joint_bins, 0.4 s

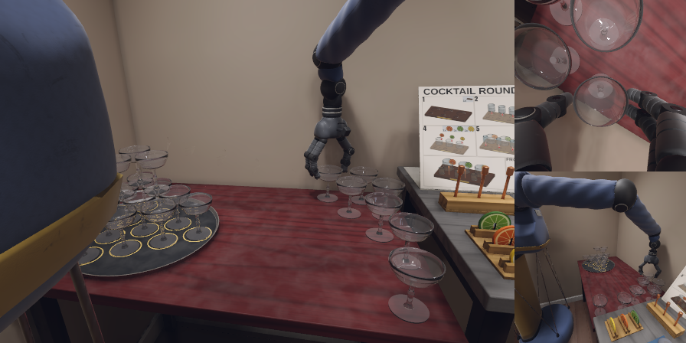R joints 89 28 -118 58 -64 14 2, 965 -343 106, 0 0 -100, -52 85 0, 88, tips 0 -58 177, 15 53 178, -15 53 178. Torso joints 803. Camera -13 -315 446, 92 20 -34, 21 -98 -3

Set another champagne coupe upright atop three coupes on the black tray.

128 128 128 128 128 128 128 110 128 137 127 128 121 127 128 121 127 128
